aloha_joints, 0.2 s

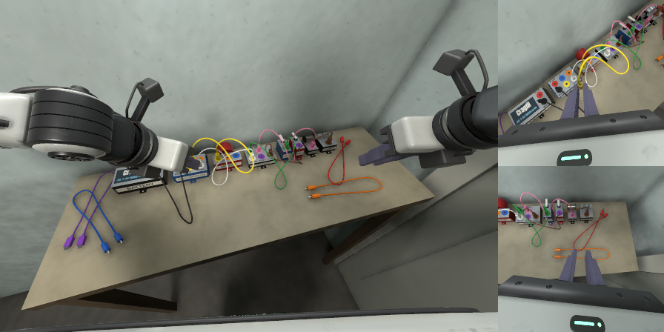R joints 128 77 -114 139 80 -79 62, 411 -289 1036, 47 0 -88, 0 -100 0, 21. L joints 116 49 -113 135 67 -63 74, 445 127 1002, 52 -19 -84, -34 -94 0, 11. Torso joints 373. Base. Head -2 50. Camera 147 -3 1338, 65 -3 -76, -4 -100 0
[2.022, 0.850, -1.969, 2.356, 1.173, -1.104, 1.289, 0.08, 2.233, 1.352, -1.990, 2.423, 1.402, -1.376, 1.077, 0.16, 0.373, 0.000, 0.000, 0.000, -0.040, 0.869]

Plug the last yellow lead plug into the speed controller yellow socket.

[2.002, 1.009, -2.044, 2.303, 1.097, -0.921, 1.023, 0.00, 2.232, 1.350, -1.991, 2.422, 1.399, -1.376, 1.078, 0.16, 0.374, 0.000, 0.000, 0.000, -0.040, 0.868]
